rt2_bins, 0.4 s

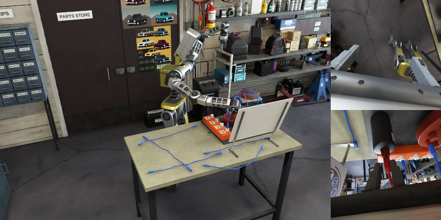R 671 -246 173, 35 58 -73, -86 50 -1, 21. L 325 360 520, 0 0 -100, 0 -100 0, 110. Base. Camera 904 -2089 1151, -39 80 -45, 91 42 -4

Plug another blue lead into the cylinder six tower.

0 104 66 144 125 124 129 207 128 128 128 128 128 128 0 128 128 128
